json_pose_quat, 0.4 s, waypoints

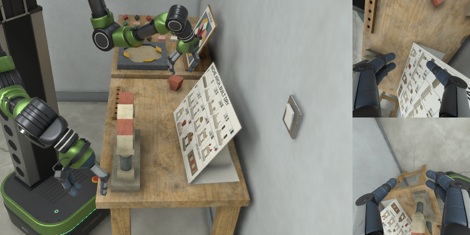R 692 -350 1017, 22 3 -97, -90 -39 -22, 61, tips 0 -39 145, 12 38 146, -12 38 146. L 509 333 1000, -12 -6 -99, 54 83 -12, 64, tips 0 41 145, 12 -40 146, -12 -40 146. Base. Camera 1207 -760 1772, -43 66 -62, 81 58 7
{"right": {"position": [0.692, -0.350, 1.017], "rotation": [0.076, -0.829, 0.548, -0.084], "gripper": 0.061, "thumb": [0.000, -0.039, 0.145], "index": [0.012, 0.038, 0.146], "middle": [-0.012, 0.038, 0.146]}, "left": {"position": [0.509, 0.333, 1.000], "rotation": [0.050, -0.285, -0.956, 0.047], "gripper": 0.064, "thumb": [0.000, 0.041, 0.145], "index": [0.012, -0.040, 0.146], "middle": [-0.012, -0.040, 0.146]}, "base": [0.000, 0.000, 0.000]}

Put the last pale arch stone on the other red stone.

{"right": {"thumb": [0.000, -0.040, 0.145], "index": [0.012, 0.039, 0.146], "middle": [-0.012, 0.039, 0.146]}, "left": {"position": [0.487, 0.505, 0.940], "rotation": [0.016, -0.203, -0.979, 0.005], "gripper": 0.065, "index": [0.012, -0.041, 0.146], "middle": [-0.012, -0.041, 0.146]}}
